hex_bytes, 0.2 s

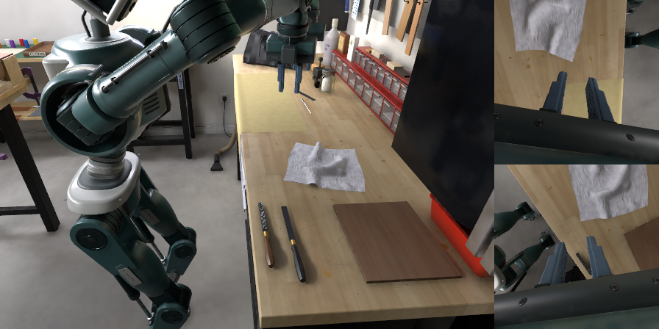R 106 286 797, 3 99 11, 97 0 -25, 28. L 162 287 982, -3 99 -14, -96 1 26, 28. Base. Camera 564, 0 55 84, 100 0 0

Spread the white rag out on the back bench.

800800800800800800BDE7E48027EB7F57C3818BF8800800800
